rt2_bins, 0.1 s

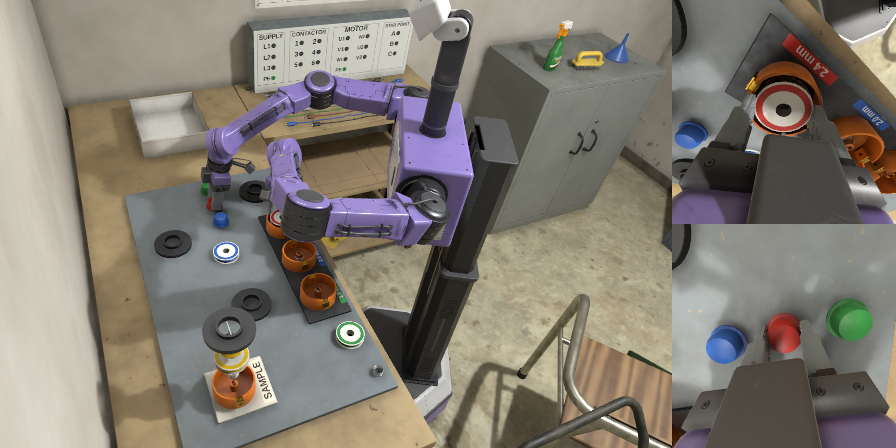R 630 -9 41, 16 8 -98, 45 -89 0, 38. L 418 51 74, 0 0 -100, -83 56 0, 67. Base. Camera 268 1139 1078, 0 -73 -68, -99 -8 9

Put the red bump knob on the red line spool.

0 128 128 128 128 128 128 255 128 128 128 128 128 128 47 128 128 128
